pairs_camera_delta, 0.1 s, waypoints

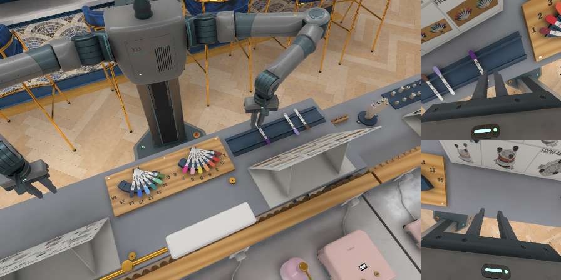R -588 187 1006, -1 54 84, -92 34 -22, 38. L 198 -66 1219, -2 54 84, -99 9 -8, 17. Base. Camera 1067, 1 -53 -85

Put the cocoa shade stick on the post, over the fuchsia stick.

R: position x=+0 y=+1 z=+0 | L: position x=+92 y=-33 z=+22 rotation rx=+0.1 ry=-3.8 rz=-7.3 | base forward=+0 left=+0 turn_left=+0.0
